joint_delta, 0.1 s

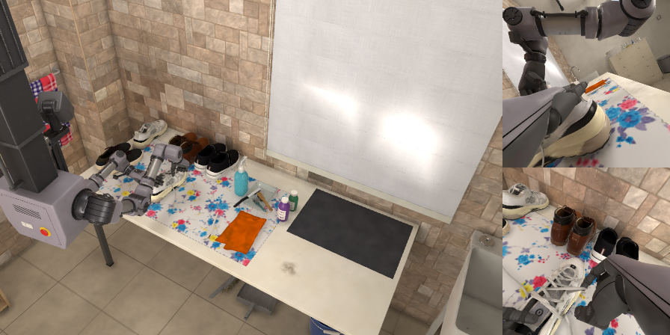R joints 43 -7 74 -1 -90 18, 661 -177 871, -17 25 -95, 97 -15 -21, 15, tips 15 26 125, 22 69 126, 5 43 74, -11 41 65, -27 38 59. L joints 38 -13 60 56 -92 -74, 550 -58 788, -14 -49 -86, -3 87 -49, 29, tips 56 -104 75, 30 -143 97, 5 -153 102, -20 -144 98, -45 -123 84. Torso joints 370. Base. Camera -801 -1124 2333, 73 25 -64, 35 -94 2

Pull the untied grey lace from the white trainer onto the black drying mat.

R487497521491513494501t500500500i500502500m500500500r500500499l500500500 L496492493461501513485t496498500i498515514m500500500r501505506l501503504 T499 B500500500
